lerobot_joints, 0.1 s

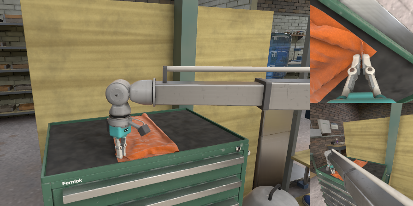R joints -54 272 275 0 -90 30, 656 829 973, 1 0 -100, -41 91 0, 2. Torso joints 668. Camera 56 1113 1306, 80 -55 -25, -56 -83 0
{"j1.pos": -53.9, "j2.pos": 271.8, "j3.pos": 275.0, "j4.pos": -0.2, "j5.pos": -89.7, "j6.pos": 30.0, "grip.pos": 3, "t1.pos": 667.6}

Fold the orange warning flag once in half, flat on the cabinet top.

{"j1.pos": -54.2, "j2.pos": 272.9, "j3.pos": 276.2, "j4.pos": -0.3, "j5.pos": -89.7, "j6.pos": 30.2, "grip.pos": 33, "t1.pos": 667.3}
